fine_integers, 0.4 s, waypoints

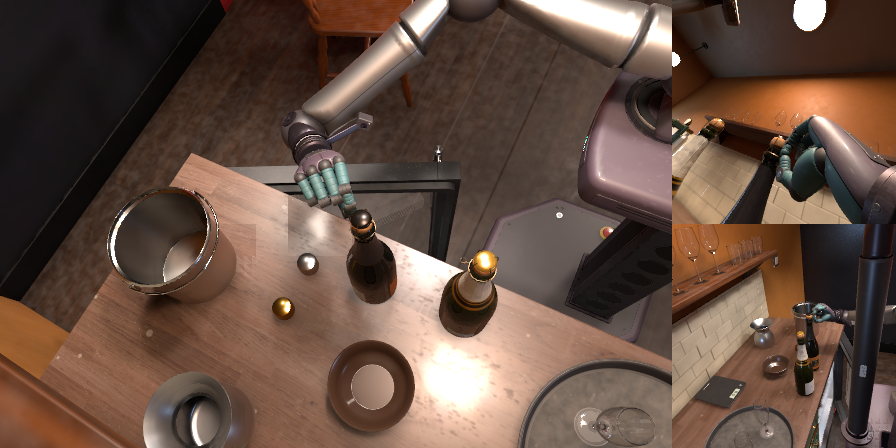R 419 416 1205, -74 65 -17, -13 10 99, 0, tips 16 40 106, 19 51 108, 7 45 63, -10 43 56, -22 42 51. Camera 228 628 1855, 29 -27 -92, -88 -46 -14
41939,41562,120468,8577,-18763,-15934,0,1609,3971,10574,1906,5138,10832,679,4496,6251,-1000,4285,5596,-2191,4191,5090

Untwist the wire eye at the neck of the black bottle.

41861,41595,120261,8507,-18794,-15860,942,1664,2933,10575,1780,6466,10743,679,4396,6951,-1000,3985,5896,-2191,4191,5390
